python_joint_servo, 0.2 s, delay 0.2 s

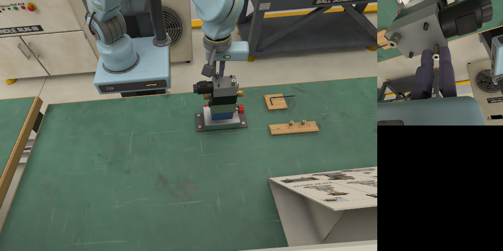R joints -42 25 6 95 -22 71 -142, 407 370 221, 1 1 -100, -14 -99 -1, 9. Torso joints 473. Base. Camera 873 287 654, -56 -1 -83, 6 100 -5
arm.servo_j([-0.742, 0.431, 0.103, 1.651, -0.386, 1.235, -2.485])
arm.gripper.move(0.009)
torso.move(0.473)
base.move(0.000, 0.000, 0.000)

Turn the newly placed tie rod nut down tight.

arm.servo_j([-0.860, 0.431, -0.054, 1.651, -0.310, 1.233, -1.947])
arm.gripper.move(0.000)
